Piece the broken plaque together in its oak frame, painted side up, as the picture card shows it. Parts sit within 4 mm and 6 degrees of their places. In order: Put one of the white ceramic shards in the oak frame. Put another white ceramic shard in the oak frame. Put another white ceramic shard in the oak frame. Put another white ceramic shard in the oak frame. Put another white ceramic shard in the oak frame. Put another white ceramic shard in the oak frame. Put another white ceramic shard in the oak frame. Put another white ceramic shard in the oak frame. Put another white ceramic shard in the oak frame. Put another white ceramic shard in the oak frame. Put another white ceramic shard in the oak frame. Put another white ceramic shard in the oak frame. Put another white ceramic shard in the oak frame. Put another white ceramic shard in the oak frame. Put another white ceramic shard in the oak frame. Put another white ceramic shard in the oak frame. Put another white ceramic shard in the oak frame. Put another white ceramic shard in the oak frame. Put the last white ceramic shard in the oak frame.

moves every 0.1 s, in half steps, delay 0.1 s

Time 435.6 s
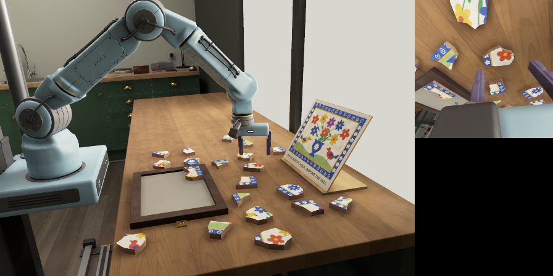C518 R521591477500600499599500485072e460488460

R496538488500498500497
R497548490
R499542496
R500528500
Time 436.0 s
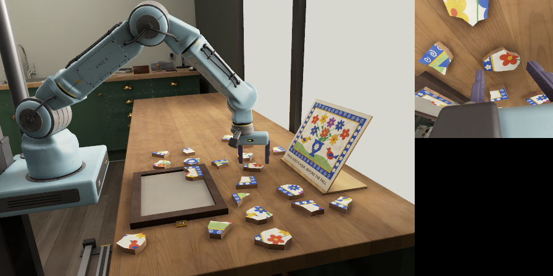C518 R521599475500600499599500486069e462491459

R500514500500500500460
R500504500500500500460
R500502500500500500460
R500502500500500500490
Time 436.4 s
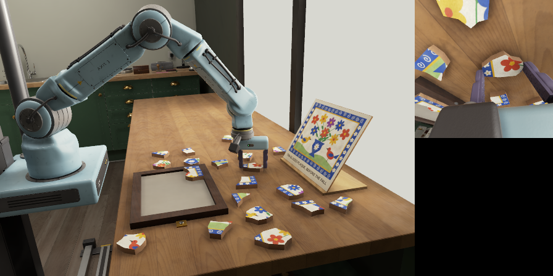C518 R521601475500600499599500486062e464493459

R499502498500500500490
R499502498501500502490
hold
hold
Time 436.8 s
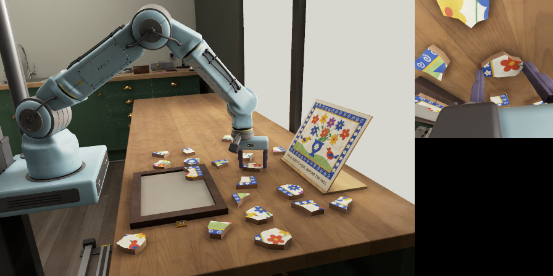C518 R521601475500600500599500486062e464493459

R500502500
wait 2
R500484500
R493464498500506500500
R456444497500530500500
R414440495500558500500
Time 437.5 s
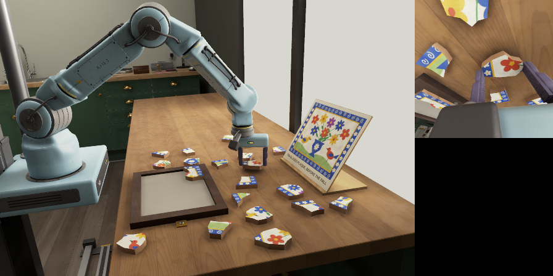C518 R520598475500600500599500484062e462491459

R387456494500576500500
R374480491500586500500
R368500489500590500500
R369508490500588500500
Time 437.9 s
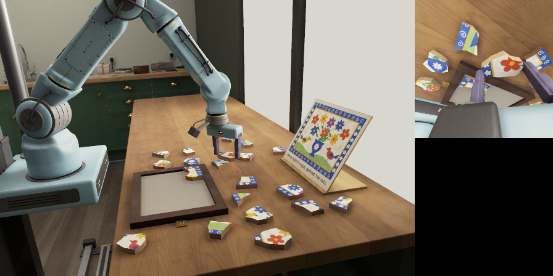C518 R495589473500600500572500430062e444470465

R390516491500576503500
R413520494500560503500
R442520495500540500500
R466516496500522500500
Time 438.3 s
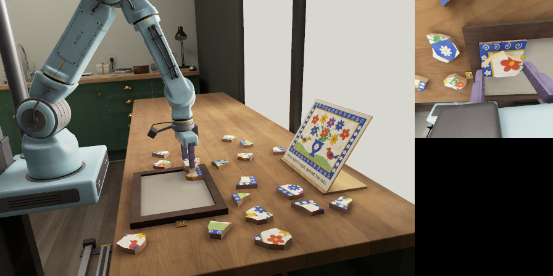C518 R474591472500600500532500405062e439466469

R486508499500508500500
R497502500500502500500
hold
hold
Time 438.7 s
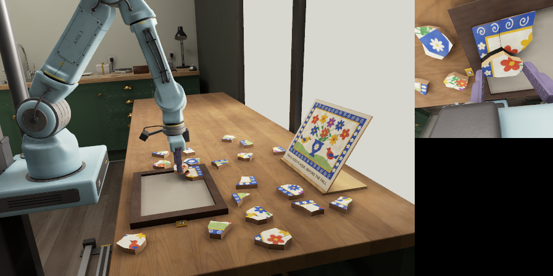C518 R470593471500600500522500402062e439466470

R498504501
R498508501
R500518500
R500524500
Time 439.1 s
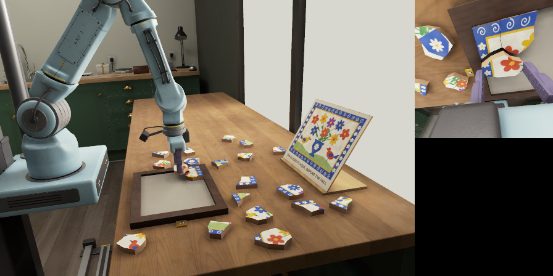C518 R470594471500600500522500402062e440467470

R501520502
R501510502
R504504502
R504500502500500500510
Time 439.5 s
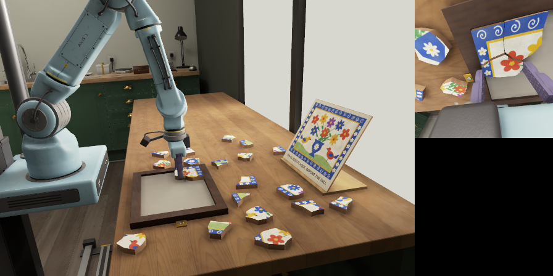C518 R470598472500600500522500402062e443469470

R503500503500500500506
hold
hold
hold
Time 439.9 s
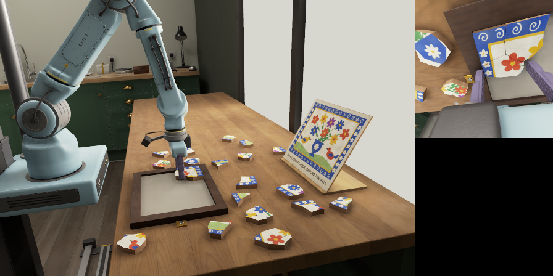C518 R470598472500600500522500402068e443470471

hold
R500486500
R507470502500496500494
R541458519500470500500
R579454537500442500491
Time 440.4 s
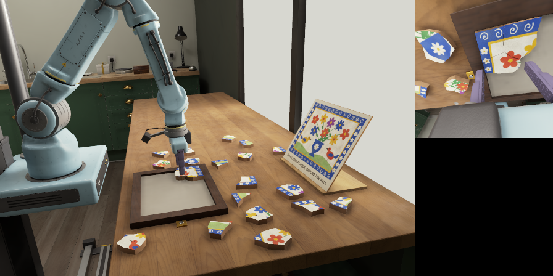C518 R472594473500600500525500403062e441468470

R603466551500426500500
R607486553500424500495
R608498554500430500500
R612498556500432500500
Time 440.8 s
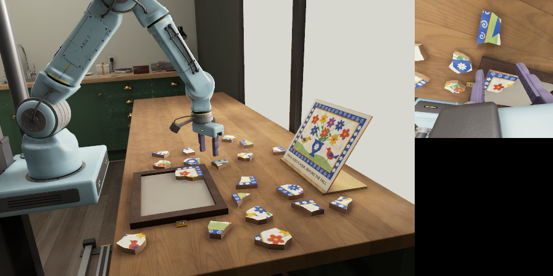C518 R493588483500600500571500429051e444470470

R612500556500438500500
R610502553500444500500
R610500553500450500500
R611500554502456499500
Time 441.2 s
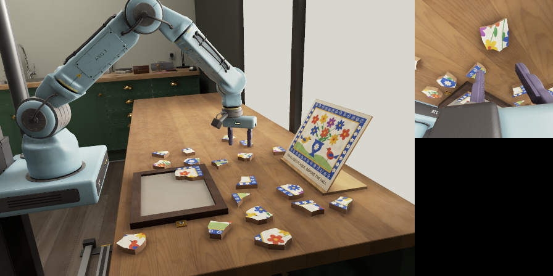C518 R517588495499600499595501468051e457483471

R600502550502466499500
R586504543500474500500
R578506540499480498500
R570510536500486497500
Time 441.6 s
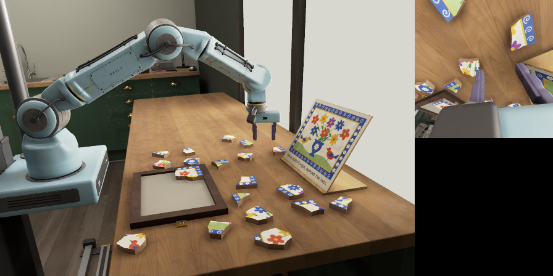C518 R540589506499600499600501493051e470506479

R562510529502490499500
R549510522
R530510515500498500500
R513502507
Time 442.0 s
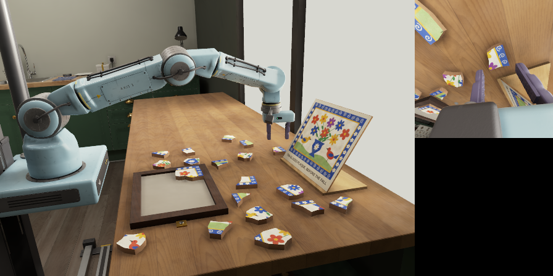C518 R550591511499600500600501498051e474520485

hold
hold
hold
R503520500500496500500
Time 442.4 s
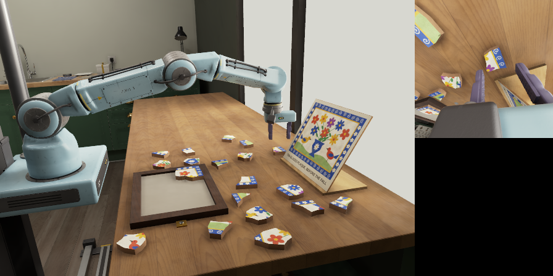C518 R551591511499600499600501498051e475524486

R503540500500494500492
R503548500
R500540500
R500528500
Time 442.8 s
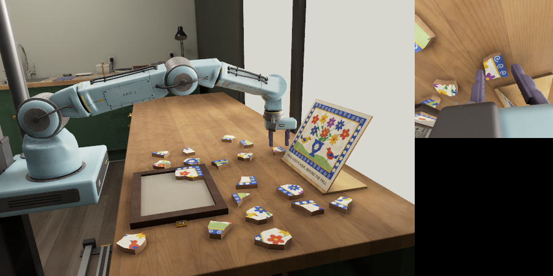C518 R551599511499600499600501501043e476528486

R500514500500500500460
R500504500502500499460
R500502500500500500462
hold
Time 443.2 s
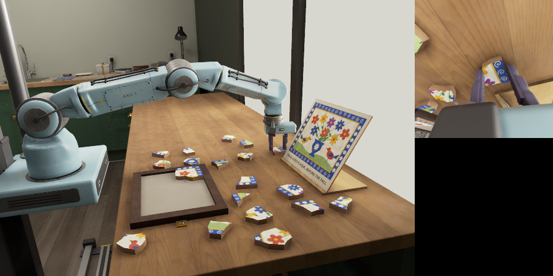C518 R551602511500600500600500501037e476530486

hold
hold
hold
hold
R500484500
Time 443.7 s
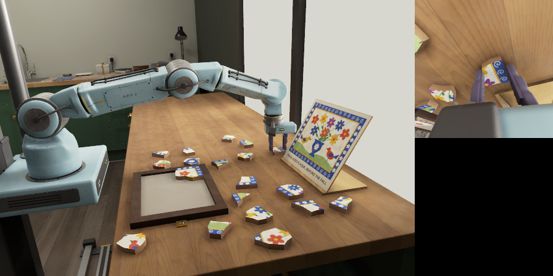C518 R551602511499600499600501501036e476530486

R497466500
R481458492
R461460483
R451462478
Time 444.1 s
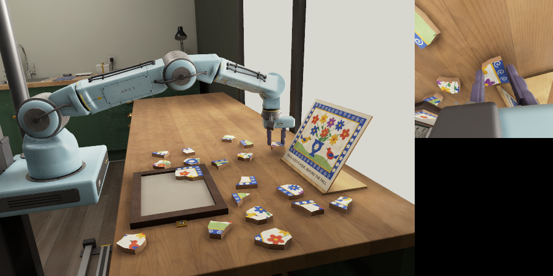C518 R549595510499600499600501501036e475523485

R448464477
R436476472
R421486463500500500500
R414494454
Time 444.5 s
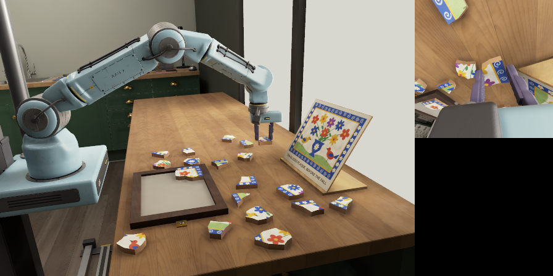C518 R536589504500600500600500501036e469503478

R402498443
R398500434
R396500422
R398502412
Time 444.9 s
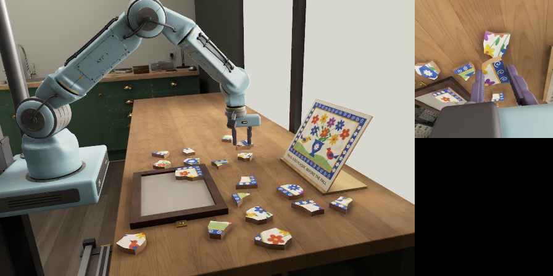C518 R515588492500600500600500501036e459486468

R406502406
R414502400
R422504394
R428510391500502500500
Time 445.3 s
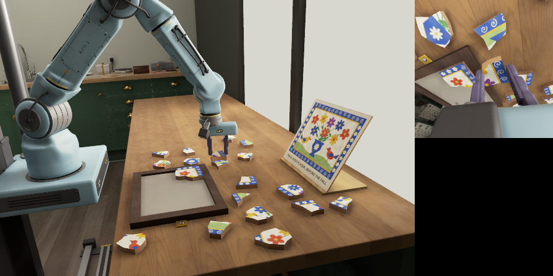C518 R493589468500600500600500501036e445472454

R441516404
R457520424
R473520450
R486516473
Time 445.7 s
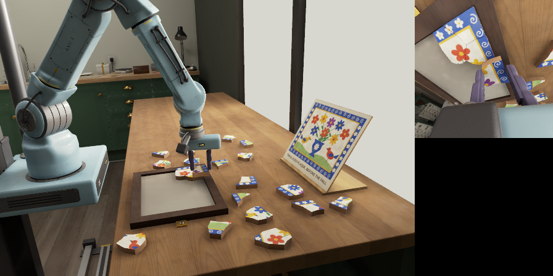C518 R483592452500600500600500500036e441470445

R495508491
hold
hold
R500504500
R499508498
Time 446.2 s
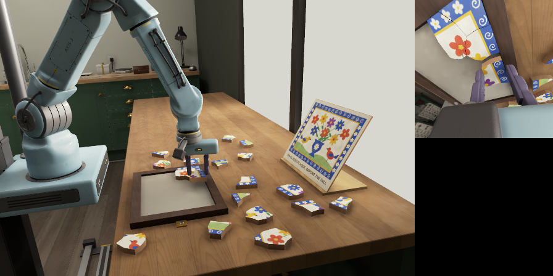C518 R482594450500600500600500500036e441471444

R499518498
R500524500
R501520502
R501510502
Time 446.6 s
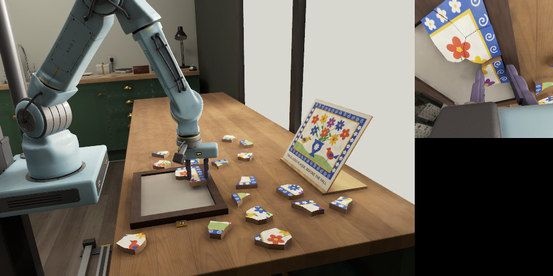C518 R482597450500600500600500500036e444473444

R500504503
R501502504500500500510
R500500503500500500506
hold
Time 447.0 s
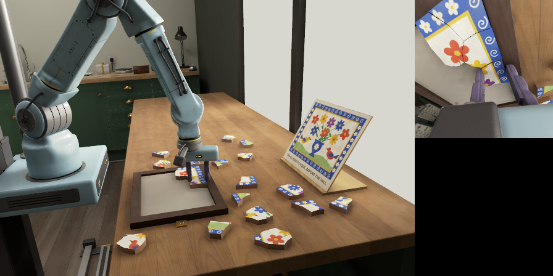C518 R482599450500600500600500500039e445474444

R500500500
hold
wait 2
R500486500
R507470499500504500510
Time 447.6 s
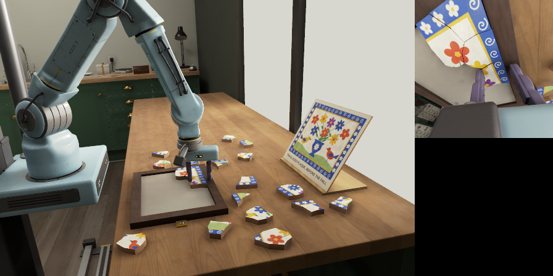C518 R482599451500600500600500500043e445474444

R543456493500524500500
R584452486500546500518
R610466480500562500500
R616486481500568500513
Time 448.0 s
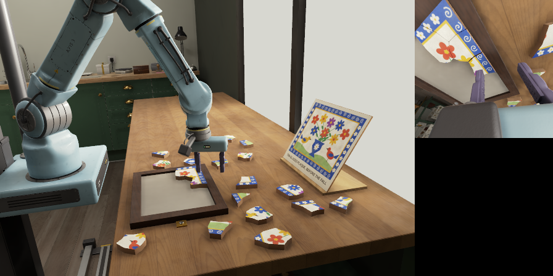C518 R492590449500600500598500482059e443473444

R620498480500568500500
R622500479500568500500
R617502480500568500500
R611504482500564500500
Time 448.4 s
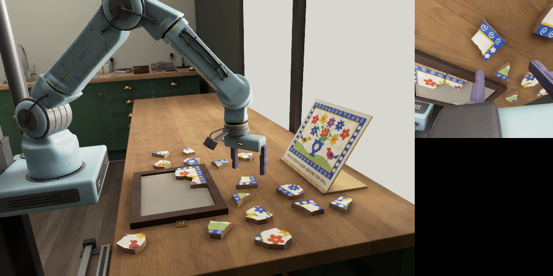C518 R517588444499600500577500436072e455484447

R600506484499556498500
R590510484499550498500
R562510488500536500500
R537508491500522500500
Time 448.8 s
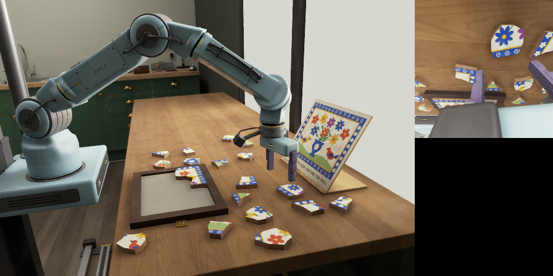C518 R539590441499600500543500410072e467500450

R516502497
R506502501499502498500
hold
hold
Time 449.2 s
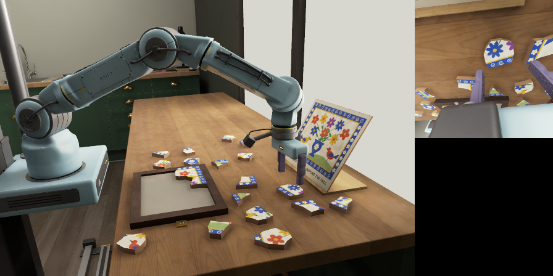C518 R544591440499600500534500406072e470506451

R502518499
R502536499500500500493
R500544497
R499540498
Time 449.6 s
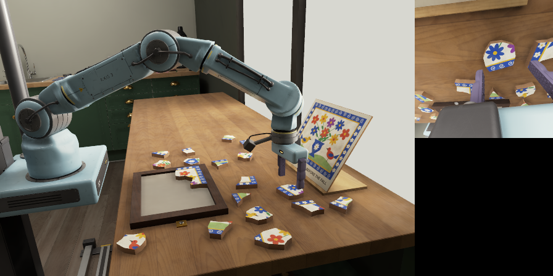C518 R544595440499600499533500406071e471508451

R500528500
R501514502500500500460
R500504500500500500460
R500502500500500500460
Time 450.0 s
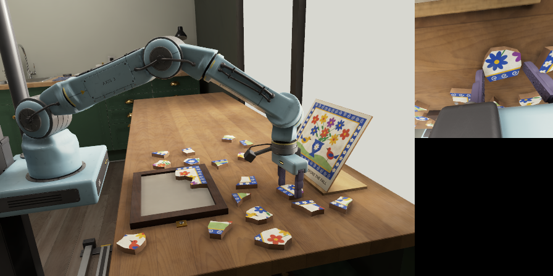C518 R544601440499600499534500406059e472512450

R500502500500500500490
R500502500500500500490
R500502500500500500490
hold
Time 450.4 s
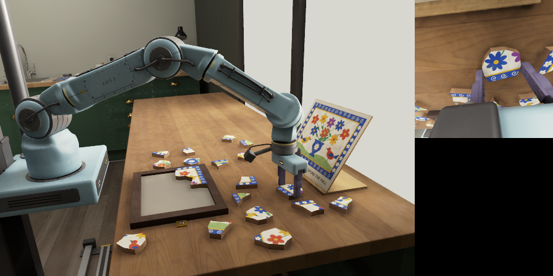C518 R544601440499600499534500406059e472512450

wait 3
R498484501
R496466501500506500500
R479450496500538500500
R460450491500572500500
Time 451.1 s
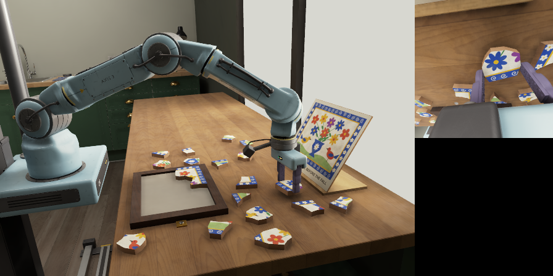C518 R543596440499600499528500404059e471509451

R450462489500588500500
R448476490500592500500
R450488492501590502500
R450492489501592502500
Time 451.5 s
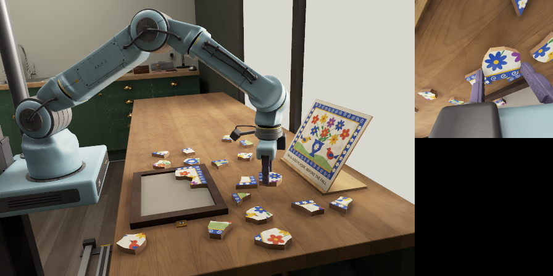C518 R532589438500600500464500407059e465496455

R450496489500592500500
R450498489500590500500
R447500489500592500500
R449500487500592500500
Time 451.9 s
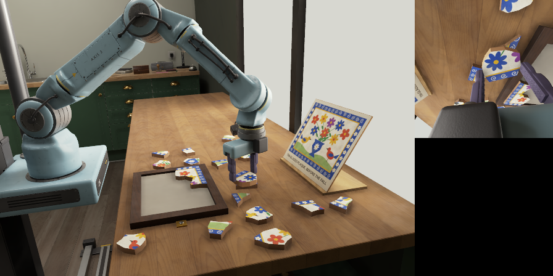C518 R521588435500600500413500451059e461489460

R450500489501592502500
R452502488501592502500
R449504487500592500500
R449502487500592500500
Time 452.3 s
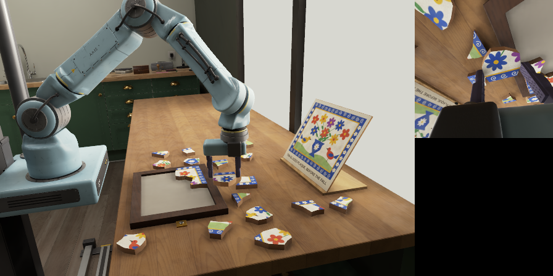C518 R510589433500600500402500518059e458485466

R449502487501590502500
R449506487501592502500
R447508489500590503500
R447510489500590503500
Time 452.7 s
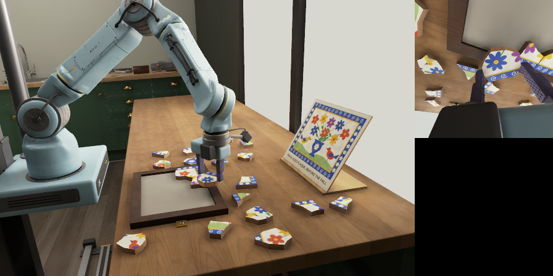C518 R498590430500600499443500582059e457483474

R457512491500578500500
R464514493500564500500
R475512494500542500500
R486508496500524500500
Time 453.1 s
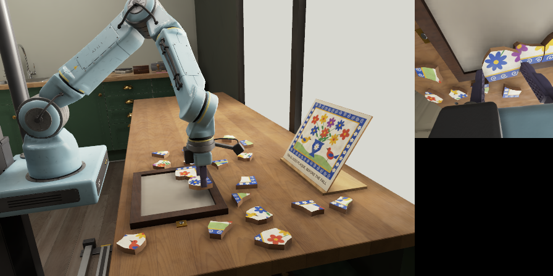C518 R490592428500600499485501599059e457484478

R493504498500512500500
hold
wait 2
R501502502
R501508502
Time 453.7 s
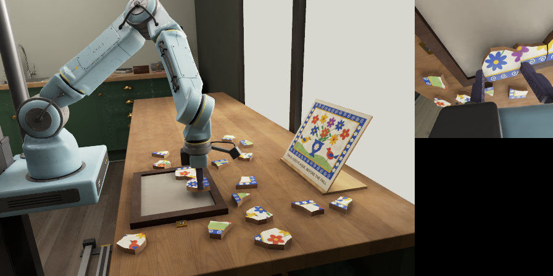C518 R489593428500600499492501600059e458485479

R501516502
R500520500
R500514500
R500508500
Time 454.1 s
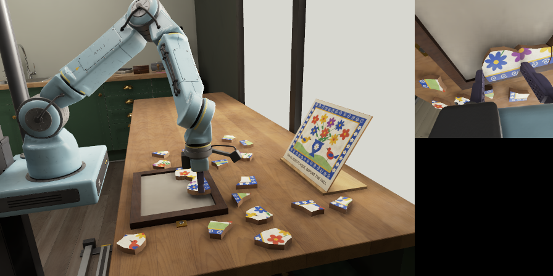C518 R489596428500600499492501600059e459487478

R501504502
R501502504500500500510
R501500504500500500506
hold
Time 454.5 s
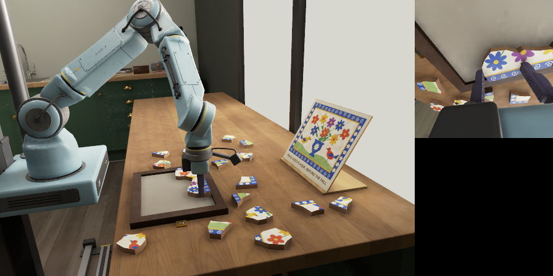C518 R489597428500600499492501600060e460488478

hold
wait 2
R500486500
R499472506500494500500
R493462536500460500500
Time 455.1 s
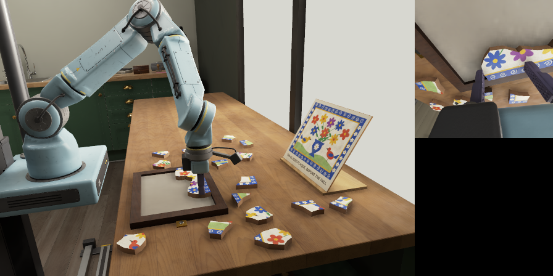C518 R489596429500600499492501600065e459487479

R485464571500426500497
R481474588500408500500
R482488589500406500500
R484496588500408500500
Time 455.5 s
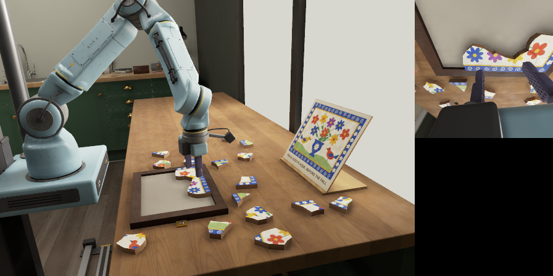C518 R487589441500600499448501586062e450477482

R483498591500406500500
R482500589500406500500
R482500586500408500500
R481500588500408500500
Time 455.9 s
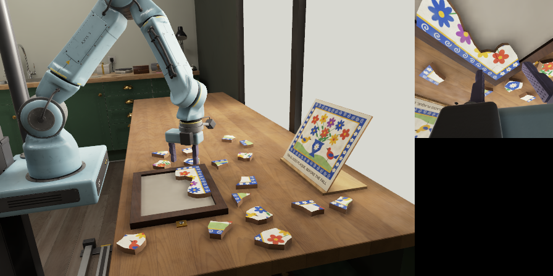C518 R483589461500600499405500531062e442471485

R482500592500406500500
R481500588500408500500
R481500588500408500500
R481500588498408501500
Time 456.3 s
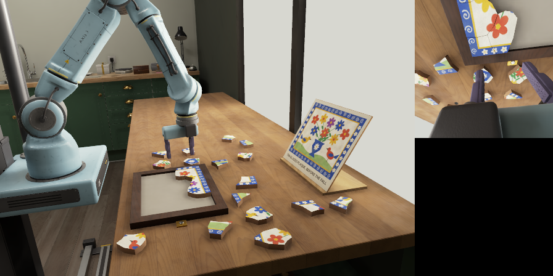C518 R479589480500600500407500462062e437467488

R482500589498406501500
R482500586500408500500
R481500588500406500500
R482502586500408500500
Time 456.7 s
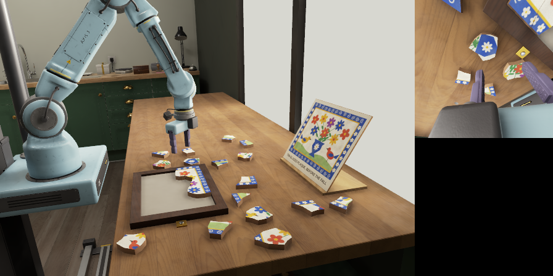C518 R475589501500600499462499407062e433467494

R482504586500410500500
R485506574500422500500
R488506561500434500500
R491506540500456500500
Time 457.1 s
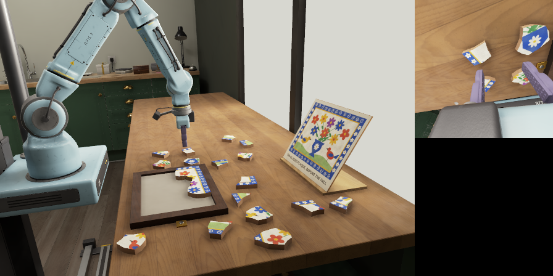C518 R471590518500600499525499403062e434469499

R495504522500476500500
R498502510500490500500
hold
hold
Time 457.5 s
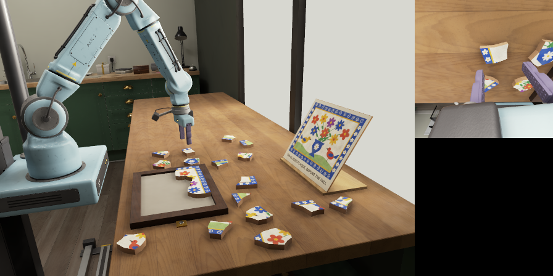C518 R470590523500600499541499409062e434469500

R500520500500498500500
R499540498500494500491
R499548498
R500540500
